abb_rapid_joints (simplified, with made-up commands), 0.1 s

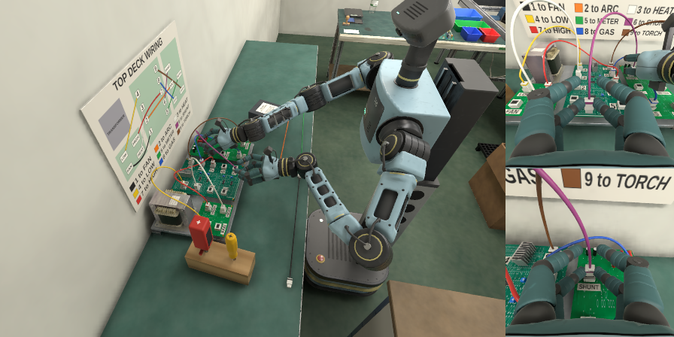R joints 61 -9 -66 52 -7 -58 157, 707 69 90, 90 1 -44, 3 -100 4, 18, tips 19 -17 131, 19 17 131, -19 12 130, -19 -12 130. L joints 21 62 -45 136 -14 -63 168, 527 219 134, 97 1 -26, 1 -100 1, 21, tips 19 17 131, 19 -20 131, -19 -13 130, -19 11 130. Torso joints 663. Base. Camera 371 840 822, 13 -67 -73, -98 -18 0
T_ROB_R: MoveAbsJ [61.2,-9.2,-66.0,51.6,-7.4,-58.4,157.0], v10, fine, tool0;
T_ROB_R: g_MoveTo 17.8;
T_ROB_R: Set_thumb [18.7,-16.9,130.8];
T_ROB_R: Set_index [18.6,17.1,131.4];
T_ROB_R: Set_middle [-18.6,11.9,129.7];
T_ROB_R: Set_ring [-18.6,-12.2,129.9];
T_ROB_L: MoveAbsJ [21.0,62.5,-45.1,136.3,-13.5,-63.4,167.6], v10, fine, tool0;
T_ROB_L: g_MoveTo 20.8;
T_ROB_L: Set_thumb [18.7,16.9,131.0];
T_ROB_L: Set_index [18.6,-20.1,130.9];
T_ROB_L: Set_middle [-18.6,-12.9,130.2];
T_ROB_L: Set_ring [-18.6,11.1,129.9];
Set_torso [662.8];
Set_base [0.0,0.0,0.0];

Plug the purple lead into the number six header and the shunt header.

T_ROB_R: MoveAbsJ [61.2,-9.5,-66.9,50.1,-6.9,-57.6,157.7], v60, fine, tool0;
T_ROB_R: g_MoveTo 17.7;
T_ROB_R: Set_thumb [18.5,-17.4,131.0];
T_ROB_R: Set_middle [-18.6,-27.8,99.0];
T_ROB_R: Set_ring [-18.6,27.8,99.0];
T_ROB_L: MoveAbsJ [21.0,62.4,-45.1,136.1,-13.5,-63.2,167.5], v10, fine, tool0;
T_ROB_L: g_MoveTo 20.7;
T_ROB_L: Set_thumb [18.7,16.3,131.0];
T_ROB_L: Set_middle [-18.6,28.1,98.8];
T_ROB_L: Set_ring [-18.6,-29.4,98.2];
Set_base [-0.1,0.0,0.0];
